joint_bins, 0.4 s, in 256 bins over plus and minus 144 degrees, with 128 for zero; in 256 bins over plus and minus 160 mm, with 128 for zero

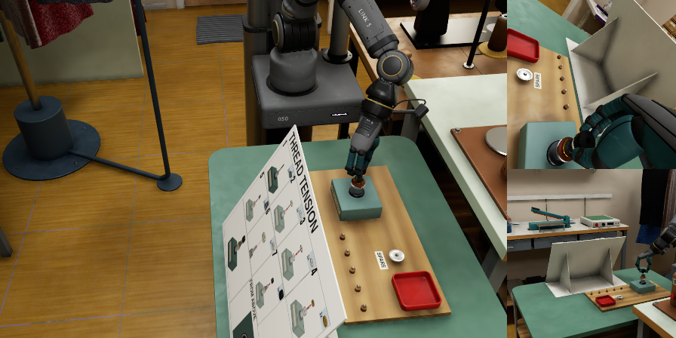R joints -7 20 15 104 -50 54 97, 513 68 121, -1 1 -100, 68 -73 -1, 18, tips 13 22 104, 20 52 105, 6 52 105. Torso joints 492. Base. Camera 1277 -230 840, -74 7 -67, 11 99 -2

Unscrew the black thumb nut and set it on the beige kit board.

153 125 145 134 151 107 72 8 128 128 128 128 128 128 128 128 128 128 128 128 128
